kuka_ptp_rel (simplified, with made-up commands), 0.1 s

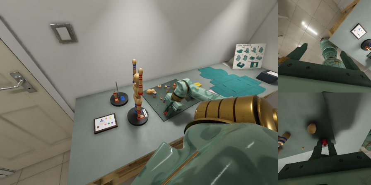R joints 142 130 -141 118 -134 100 82, 266 -454 32, 13 30 -95, -92 39 0, 20. L joints 144 43 -110 107 162 -114 97, 417 200 380, 0 0 -100, 0 -100 0, 110. Torso joints 308. Base. Head -46 42. Camera 136 -60 550, 52 -53 -67, -72 -70 0

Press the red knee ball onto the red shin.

R: PTP_REL {A1 -1.23, A2 -1.86, A3 2.79, A4 0.68, A5 1.79, A6 1.78, A7 -0.98}
R: GRIP(0.3)
L: PTP_REL {A1 -0.03, A2 -0.04, A3 0.00, A4 -0.05, A5 -0.01, A6 0.00, A7 -0.02}
